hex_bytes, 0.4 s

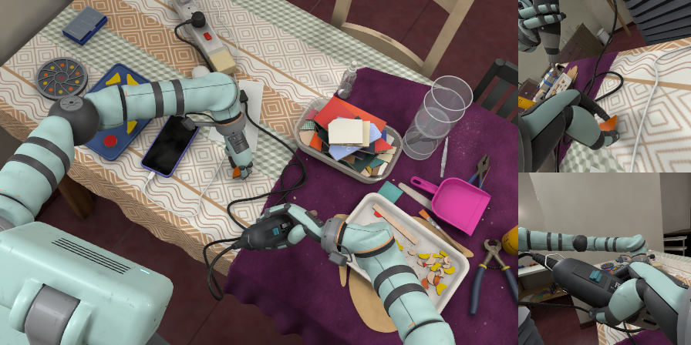R 72 992 358, -84 47 -26, -38 -18 91, 22, tips 11 17 104, 17 56 106, 2 49 104. L 28 1143 560, 0 100 -1, -57 1 82, 10, tips 12 -23 104, 13 -55 105, 6 -37 57. Base. Camera 1155, 6 90 44, 100 -7 0

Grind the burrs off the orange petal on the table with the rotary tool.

800800800800800800E738008008008008008008008008007F97F98177F9803946FFF800800800800800800800800800800800800
